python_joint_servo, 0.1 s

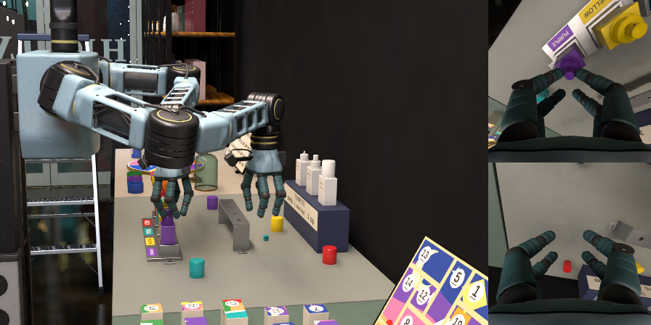R joints 69 48 -70 101 -103 97 125, 483 -210 149, 0 0 -100, -26 97 0, 39, tips 18 -28 131, 19 27 131, -19 27 131, -19 -28 131. L joints 89 4 -102 111 -100 77 160, 297 -80 112, 5 -6 -100, 62 78 -2, 16, tips 19 16 129, 19 -16 130, -19 -14 130, -19 12 130. Torso joints 797. Base. Camera 177 -1595 523, 18 96 -19, 98 -18 2
right.servo_j([1.203, 0.836, -1.215, 1.764, -1.799, 1.690, 2.182])
right.gripper.move(0.039)
right.move_thumb(0.018, -0.028, 0.131)
right.move_index(0.019, 0.027, 0.131)
right.move_middle(-0.019, 0.027, 0.131)
right.move_ring(-0.019, -0.028, 0.131)
left.servo_j([1.547, 0.070, -1.781, 1.932, -1.738, 1.339, 2.791])
left.gripper.move(0.016)
left.move_thumb(0.019, 0.016, 0.129)
left.move_index(0.019, -0.016, 0.130)
left.move_middle(-0.019, -0.014, 0.130)
left.move_ring(-0.019, 0.012, 0.130)
torso.move(0.797)
base.move(0.000, 0.000, 0.000)

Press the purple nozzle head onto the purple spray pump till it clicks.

right.servo_j([1.193, 0.739, -1.240, 1.714, -1.852, 1.659, 2.241])
right.move_middle(-0.019, 0.028, 0.131)
left.servo_j([1.558, 0.092, -1.760, 1.945, -1.715, 1.348, 2.781])
left.gripper.move(0.033)
left.move_thumb(0.019, 0.024, 0.131)
left.move_index(0.019, -0.024, 0.131)
left.move_middle(-0.019, -0.024, 0.131)
left.move_ring(-0.019, 0.025, 0.131)
